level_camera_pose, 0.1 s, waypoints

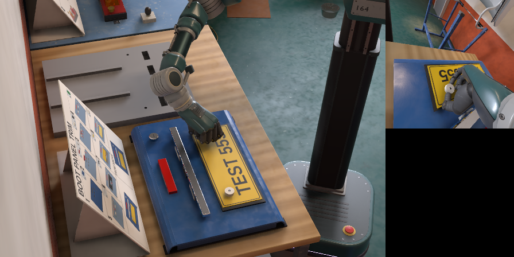R 49 1226 1272, 6 100 4, 89 -3 -45, 13, tips 17 26 107, 18 64 108, 6 44 74, -10 40 66, -21 39 59. Base. Camera 1271, 1 68 73, 100 -1 0
R512806568506600504589497455013t500500500i500500500m500500500r500500500l500500500 B500500500

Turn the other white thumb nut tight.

R512807568506600504589497455000t502520491i504481488m500500497r500500497l501500497
